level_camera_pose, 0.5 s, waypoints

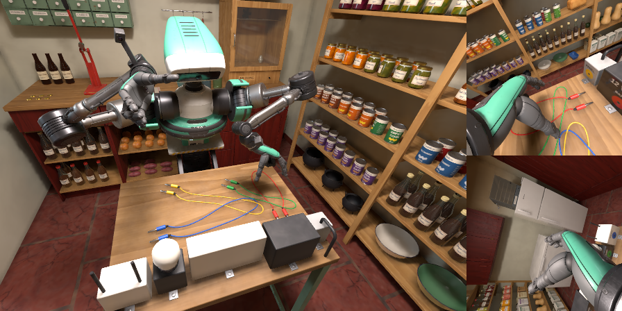R -156 165 444, 79 -14 -60, -52 36 -77, 96, tips 15 -12 123, 21 106 124, 4 106 125, -13 107 122, -28 104 102. L 174 534 628, 11 95 -29, -95 2 -32, 96, tips 15 12 123, 24 -105 124, 6 -106 125, -10 -40 66, -21 -39 60. Base. Camera 658, 3 58 81, 100 -5 0
R461541361579486440448536423096t500500500i500500500m500500500r500500500l500500500 L543634407511595471405502468096t500500500i500500500m500500500r500500500l500500500 B500500500

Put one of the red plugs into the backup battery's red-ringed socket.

L544640402511595472406500465079t500488501i500516501m500513500r500499500l500501500
